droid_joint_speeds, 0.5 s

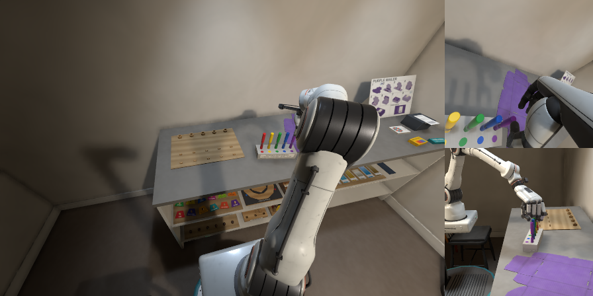R joints 38 22 92 -20 32 1, 613 -439 971, -2 -10 -99, 77 -64 5, 20, tips 25 35 160, 25 91 157, 9 61 105, -14 57 93, -30 55 84. Torso joints 448. Base. Camera 22 135 1519, 70 -17 -69, -24 -97 0

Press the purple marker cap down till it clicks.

[0.00, 0.02, 0.11, -0.03, -0.14, 0.11, 0.91, 0.001, 0.014, -0.008, 0.000, 0.000, 0.000, 0.000, 0.000, 0.000, 0.000, 0.000, 0.000, 0.000, 0.000, 0.000, 0.000, 0.000, 0.000, 0.000]
